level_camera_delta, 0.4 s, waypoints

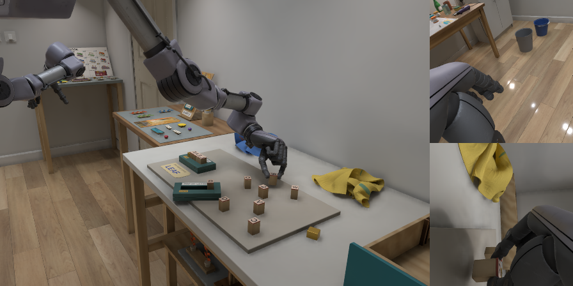R 176 405 910, -6 66 -75, 94 -21 -26, 9, tips 13 27 124, 21 57 126, 5 44 69, -11 40 61, -27 38 55. L -642 283 1319, 5 95 30, 100 -5 -2, 96, tips 15 12 123, 26 -105 124, 5 -106 125, -16 -106 122, -40 -102 103. Base. Camera 458, 0 32 95, 100 0 0

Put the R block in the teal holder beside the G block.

R487460496497477500491t504520494i498480491m500500496r500501496l500501498 L500500500 B500500500
